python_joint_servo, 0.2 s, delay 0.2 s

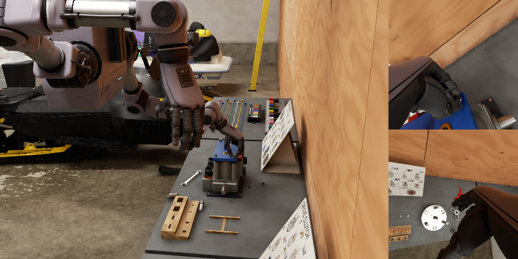R joints 1 118 97 -71 82 -137, 377 -456 1452, -40 23 -89, 71 -54 -46, 96, tips 15 -12 123, 26 105 124, 5 106 125, -16 106 122, -40 102 103. L joints -10 37 93 31 -46 9, 433 496 992, 0 1 -100, -100 -7 0, 5, tips 14 -35 124, 21 -57 127, 5 -53 125, -12 -43 56, -28 -40 51. Torso joints 698. Base. Camera 559 -1317 1753, -16 93 -33, 99 16 -2
right.servo_j([0.012, 2.063, 1.696, -1.231, 1.432, -2.397])
right.gripper.move(0.096)
right.move_thumb(0.015, -0.012, 0.123)
right.move_index(0.026, 0.105, 0.124)
right.move_middle(0.005, 0.106, 0.125)
right.move_ring(-0.016, 0.106, 0.122)
right.move_little(-0.040, 0.102, 0.103)
left.servo_j([-0.178, 0.651, 1.627, 0.546, -0.799, 0.153])
left.gripper.move(0.005)
left.move_thumb(0.014, -0.035, 0.124)
left.move_index(0.021, -0.057, 0.127)
left.move_middle(0.005, -0.053, 0.125)
left.move_ring(-0.012, -0.043, 0.056)
left.move_little(-0.028, -0.040, 0.051)
torso.move(0.698)
base.move(0.000, 0.000, 0.000)

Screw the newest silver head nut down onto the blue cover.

right.servo_j([0.014, 2.062, 1.698, -1.233, 1.433, -2.396])
left.servo_j([0.013, 0.777, 1.390, 1.319, -1.061, -1.017])
left.gripper.move(0.000)
left.move_thumb(0.016, -0.046, 0.120)
left.move_index(0.020, -0.045, 0.122)
left.move_middle(0.005, -0.048, 0.122)
left.move_ring(-0.012, -0.042, 0.056)
left.move_little(-0.027, -0.040, 0.051)
